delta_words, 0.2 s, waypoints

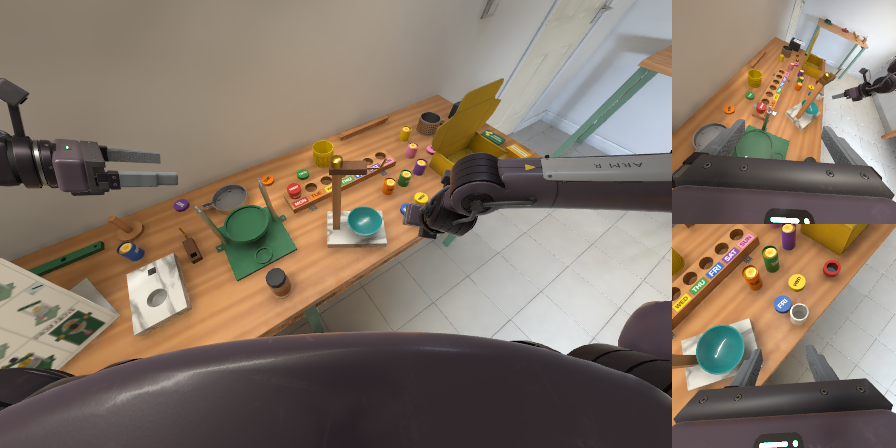R 226 507 338, 10 86 50, 98 2 -22, 62. L -323 289 311, 68 53 51, 69 -22 -69, 110. Base. Camera 656, 0 84 54, 100 0 0

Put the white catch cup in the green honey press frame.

R right 35 down 28 away 26 tipaway 0 L right 0 tipaway 0 B500500500
